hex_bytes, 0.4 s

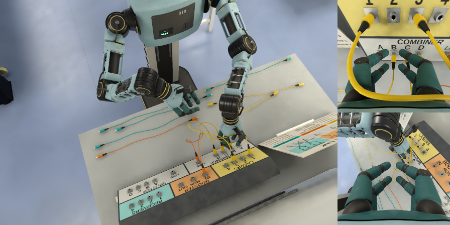R 67 781 356, 71 70 -9, -12 0 -99, 10, tips 19 -14 131, 19 12 130, -19 13 131, -19 -12 131. L 239 962 271, 18 90 -40, -93 2 -38, 19, tips 19 18 131, 19 -18 131, -19 -18 131, -19 18 131. Base. Camera 1075, -3 92 39, 100 3 0

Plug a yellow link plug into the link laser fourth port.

8A5479B70A2499F6B6E0A80080080080080080080080080080080080077142953A7CA836858D38800800800800800800800800800800800800800800800
